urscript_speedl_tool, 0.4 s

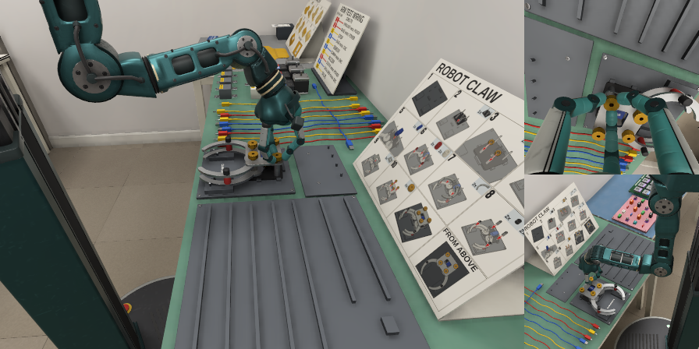R 27 380 608, -1 100 0, -99 -1 14, 19, tips 0 -18 151, 15 9 152, -15 9 151. Base. Camera 446, -1 58 81, 100 2 0

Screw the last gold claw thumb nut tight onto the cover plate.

speedl(in_tool([0.000, -0.001, 0.000, 0.01, -0.02, 2.08]), a=5)
rq_move(249)
set_thumb([0.000, 0.002, 0.000])
set_index([-0.003, 0.000, 0.000])
set_middle([0.005, -0.002, -0.002])
set_base([0.000, 0.000, 0.000])
